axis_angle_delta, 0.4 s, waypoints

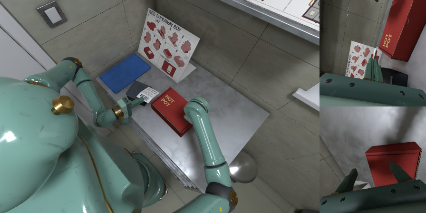R 508 -74 989, 38 12 -92, -93 2 -38, 86. L 363 171 1000, 98 -14 -17, -17 -3 -98, 0. Base. Camera 181 -191 1670, 29 35 -89, 72 -70 -4

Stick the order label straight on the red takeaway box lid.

right position: 0.0 0.0 0.0
left position: 6.5 -14.4 -0.7; rotation: -0.01 0.00 -1.00 13.1
base: 0.0 0.0 0.0
